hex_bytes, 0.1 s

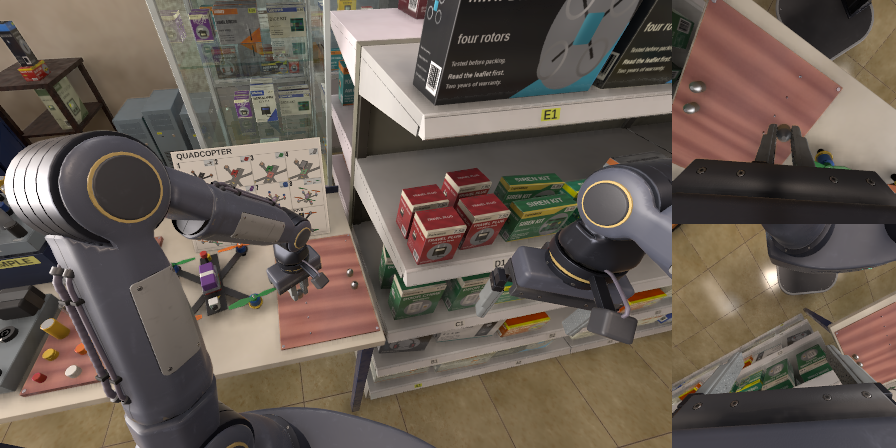R 275 396 199, 0 100 0, -97 0 23, 110. L -90 620 375, 0 100 1, -78 1 -63, 18. Base. Camera 701, 0 72 70, 100 0 0

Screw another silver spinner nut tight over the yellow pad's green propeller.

8008008008008008000006FF8C87DF8008056DAFEF800800800
